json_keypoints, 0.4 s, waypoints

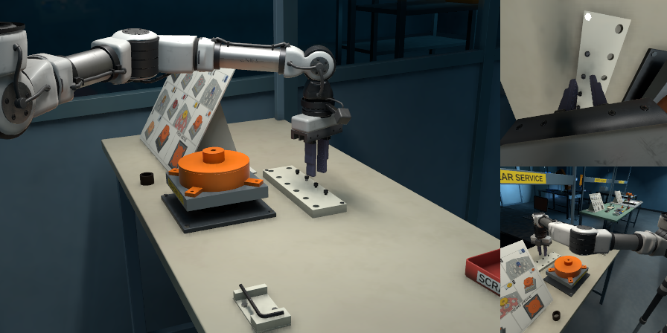R 850 114 62, -1 0 -100, -94 -34 1, 24. Base. Camera 263 -946 490, 36 87 -33, 92 -39 -3
{"arm": {"points": [851.5, 114.0, 181.6, 871.0, 121.5, 61.4, 829.9, 106.6, 61.7]}, "base": [0.0, 0.0, 0.000]}

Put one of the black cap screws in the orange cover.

{"arm": {"points": [851.6, 114.9, 154.4, 871.4, 122.4, 34.2, 830.3, 107.6, 34.5]}, "base": [0.1, 0.0, 0.000]}
